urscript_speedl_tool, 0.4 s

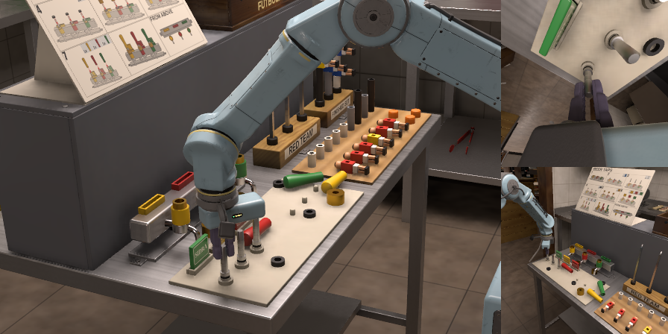R -78 670 1221, 0 100 1, 92 0 40, 11. Base. Camera 741, -2 39 92, 100 4 0

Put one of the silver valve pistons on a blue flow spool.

speedl(in_tool([0.047, -0.007, -0.114, 0.00, 0.00, 0.00]), a=5)
rq_move(234)
set_base([0.000, 0.000, 0.000])
